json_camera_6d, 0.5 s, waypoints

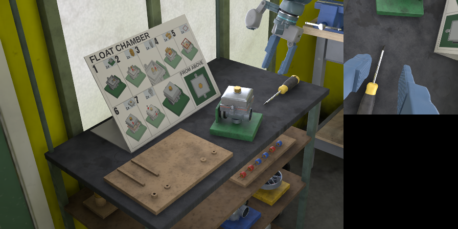R 311 -161 1421, -30 87 40, -72 -48 50, 47. Base. Camera 745, -7 -85 -52
{"arm": {"position": [0.311, -0.161, 1.421], "rotation": [-0.623, 0.138, -0.770, -0.723, -0.477, 0.500], "gripper": 0.047}, "base": [0.000, 0.000, 0.000]}

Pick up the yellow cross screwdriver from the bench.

{"arm": {"position": [0.378, -0.178, 1.506], "rotation": [-0.501, -0.418, -0.758, -0.678, -0.355, 0.644], "gripper": 0.047}, "base": [0.000, 0.000, 0.000]}
